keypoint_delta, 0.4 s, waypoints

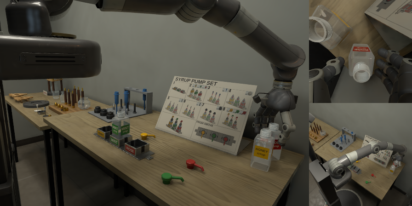R 461 284 741, 0 100 2, -8 -2 100, 81, tips 0 -53 175, 30 51 178, 0 51 178, -30 51 178. Base. Camera 381, 1 23 97, 100 -3 0

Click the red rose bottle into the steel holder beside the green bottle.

R500500500498499523502500478t500512500i500488500m500488500r500488500
